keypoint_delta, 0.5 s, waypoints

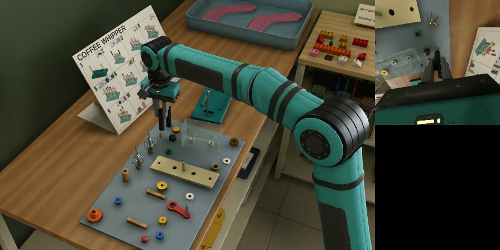R -80 872 1033, 0 100 0, -94 0 33, 17. Camera 980, 0 67 75, 100 -1 0

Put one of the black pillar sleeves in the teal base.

R640368589483500506514500496
